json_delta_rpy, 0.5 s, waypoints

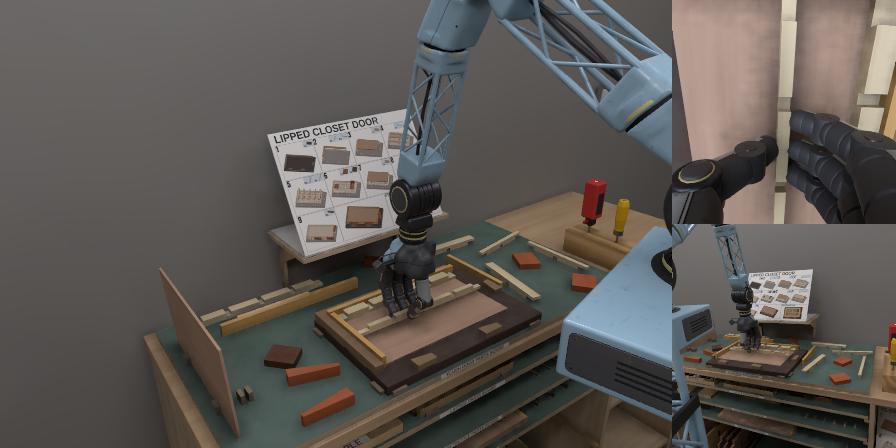R 620 -65 928, 6 0 -100, 96 -26 6, 6, tips 0 -17 176, 30 13 178, 0 13 178, -30 13 178. Base. Camera -25 807 1610, 64 -65 -40, -72 -69 -5

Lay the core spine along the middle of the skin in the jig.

{"arm": {"position": {"x": -0.2, "y": 3.7, "z": -8.8}, "rotation": {"roll": -0.5, "pitch": 0.1, "yaw": 0.0}, "grip": 0.05, "thumb": {"thumb_x": 0.0, "thumb_y": -1.1, "thumb_z": 0.0}, "index": {"index_x": 0.0, "index_y": 1.0, "index_z": 0.0}, "middle": {"middle_x": 0.0, "middle_y": 1.0, "middle_z": 0.0}, "ring": {"ring_x": 0.0, "ring_y": 1.0, "ring_z": 0.0}}, "base": {"forward": 0.1, "left": 0.0, "turn_left": 0.0}}
